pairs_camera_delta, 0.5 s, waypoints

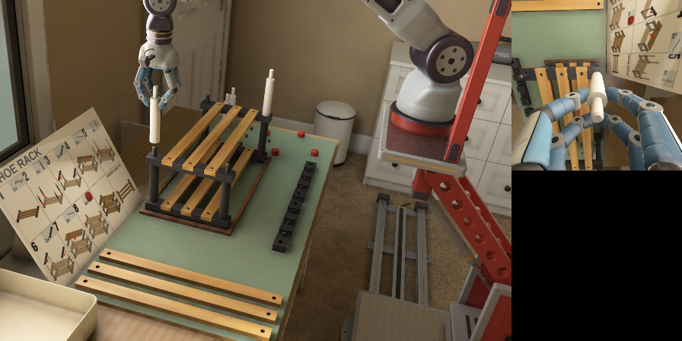R -243 -177 1329, -11 86 50, -96 -22 17, 18, tips 18 -16 146, 18 18 146, -18 4 142, -18 -6 142. Base. Camera 855, 11 -87 -49

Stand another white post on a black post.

position x=+0 y=+6 z=+3 rotation rx=-0.2 ry=-0.1 rz=+0.2 grip=-15 thumb thumb_x=+0 thumb_y=+18 thumb_z=-8 index index_x=+0 index_y=-26 index_z=-12 middle middle_x=+0 middle_y=-13 middle_z=-7 ring ring_x=+0 ring_y=+13 ring_z=-7
